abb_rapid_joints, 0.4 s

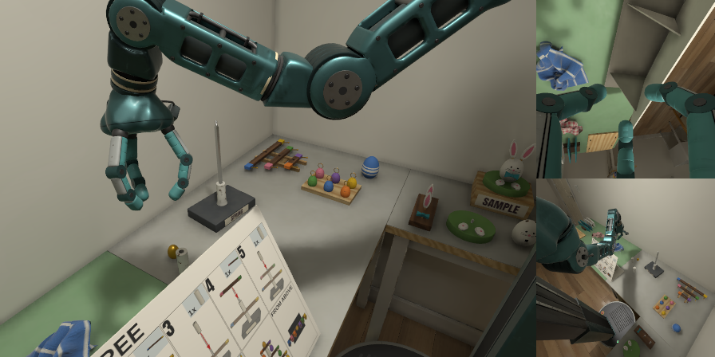R joints -46 43 73 -10 -97 -127, 427 406 333, -33 20 -92, -93 8 35, 50, tips 0 -33 153, 29 17 152, -29 17 152. Torso joints 837. Base. Camera 32 612 617, 54 -66 -53, -77 -64 1
MoveAbsJ [-45.6,43.5,72.6,-10.1,-97.3,-127.0], vmax, fine, tool0;
g_MoveTo 49.9;
Set_thumb [0.0,-33.3,152.5];
Set_index [28.9,16.7,152.1];
Set_middle [-28.7,16.6,152.4];
Set_torso [836.7];
Set_base [0.0,0.0,0.0];

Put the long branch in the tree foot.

MoveAbsJ [-36.0,41.2,82.0,-12.3,-103.9,-135.0], vmax, fine, tool0;
g_MoveTo 50.1;
Set_thumb [0.0,-33.4,152.5];
Set_index [29.0,16.6,152.1];
Set_middle [-28.9,16.5,152.3];
Set_base [-0.2,0.0,0.0];
